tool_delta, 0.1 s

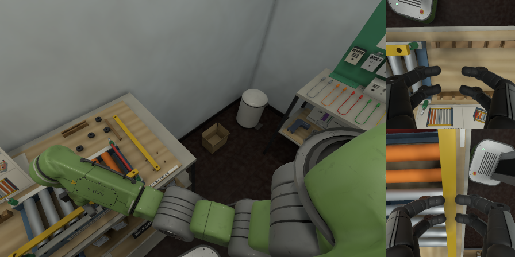R -322 654 203, -1 100 0, 65 0 -76, 15, tips 18 -16 130, 18 15 130, -18 15 130, -18 -16 130. L -603 617 18, 0 100 0, -78 0 -63, 32, tips 19 24 131, 18 -23 131, -18 -24 131, -18 24 130. Base. Head -26 52. Camera 1646, 0 79 62, 100 0 0

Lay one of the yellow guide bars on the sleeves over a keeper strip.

R500502501500500500485t500511494i500482489m500482489r500519489 L500500500500500500501t500500500i500500500m500500500r500500500 B500500500 E501500
